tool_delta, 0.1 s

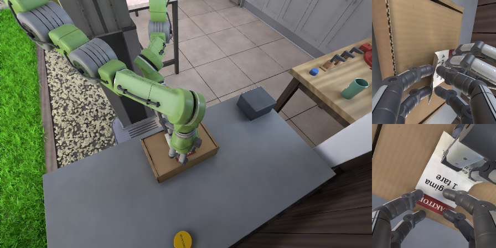R 8 559 238, 1 100 0, 54 0 84, 28, tips 18 -23 147, 18 21 146, -18 22 147, -18 -21 147. L -30 546 308, 33 69 -64, 34 -72 -60, 3, tips 18 10 146, 18 -9 146, -18 -11 146, -18 9 146. Base. Camera 1449, 2 85 53, 100 -2 0

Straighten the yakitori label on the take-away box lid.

R501499509500501500506t499500501i500505502m500499501r500496502 L500501500507500500517t500510500i500489500m500488499r500511500
